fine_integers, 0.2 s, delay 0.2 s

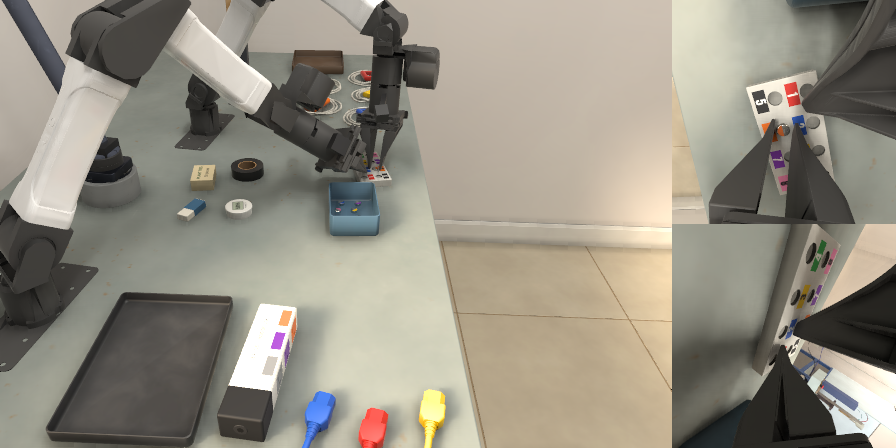R 433 139 24, 77 28 -57, 30 63 72, 0. L 457 166 27, 0 -18 -98, -100 8 -1, 18. Camera 537 -747 495, -14 82 -55, 98 18 2
43336,13942,2446,7942,21470,7783,0,45685,16555,2711,20369,-22193,1988,1757

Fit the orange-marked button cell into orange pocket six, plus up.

43331,13939,2453,7942,21471,7781,49,45434,16660,3569,20205,-22213,1776,1754
